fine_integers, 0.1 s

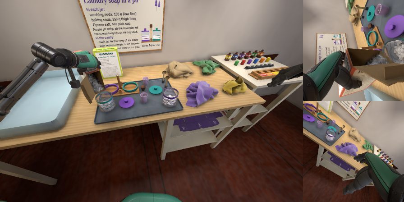R 396 -393 292, 0 1 -100, 97 25 0, 96, tips 15 -12 123, 21 106 124, 4 106 125, -13 107 122, -28 104 102. L 631 348 228, 55 49 -68, -68 74 -2, 54, tips 15 -5 124, 22 -75 126, 5 -75 125, -12 -75 122, -28 -88 110. Base. Head 3 37. Camera 143 5 497, 71 4 -70, 5 -100 -1
39550,-39282,29230,-19204,-24799,-93,9600,1495,-1189,12284,2109,10570,12422,398,10636,12531,-1252,10672,12161,-2814,10438,10221,63071,34807,22816,-8591,21862,3527,5447,1533,-514,12413,2160,-7453,12556,520,-7469,12536,-1243,-7484,12169,-2762,-8788,10964,0,0,0,502,6448

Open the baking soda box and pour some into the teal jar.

39464,-39328,29250,-19207,-24803,-107,9600,1523,-1262,12268,2112,10562,12425,393,10631,12533,-1256,10666,12164,-2816,10434,10224,62632,34523,23126,-8251,21596,3878,3954,960,-3712,11914,2121,-5716,12218,523,-6464,12180,-1226,-7107,12094,-2788,-8913,10874,3,9,0,494,6447
